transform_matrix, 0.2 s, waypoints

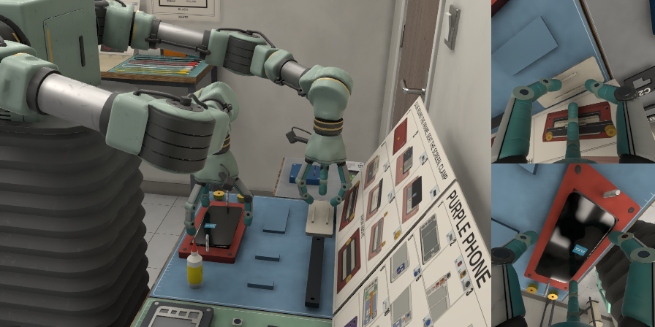R 390 -2 37, 0 0 -100, -100 0 0, 118, tips 0 -67 147, 58 33 147, -58 34 147. L 604 114 49, 0 0 -100, 0 100 0, 42, tips 0 29 146, 25 -15 146, -25 -15 146. Base. Camera 610 -965 583, -15 91 -40, 99 17 2
right matrix: -0.002 -1.000 -0.002 0.390 -1.000 0.002 0.003 -0.002 -0.003 0.002 -1.000 0.037; gripper: 0.118; thumb: 0.000 -0.067 0.147; index: 0.058 0.033 0.147; middle: -0.058 0.034 0.147
left matrix: -1.000 -0.005 -0.003 0.604 -0.005 1.000 0.000 0.114 0.003 0.000 -1.000 0.049; gripper: 0.042; thumb: 0.000 0.029 0.146; index: 0.025 -0.015 0.146; middle: -0.025 -0.015 0.146
base: 0.000 0.000 0.000

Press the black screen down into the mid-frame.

right matrix: -0.004 -1.000 0.001 0.387 -1.000 0.004 0.003 -0.001 -0.003 -0.001 -1.000 0.038; gripper: 0.087; thumb: 0.000 -0.057 0.147; index: 0.040 0.024 0.147; middle: -0.041 0.024 0.147
left matrix: -1.000 -0.005 -0.003 0.603 -0.005 1.000 0.001 0.113 0.003 0.001 -1.000 0.050; gripper: 0.043; thumb: 0.000 0.029 0.147; middle: -0.026 -0.015 0.146
base: 0.000 0.000 -0.002
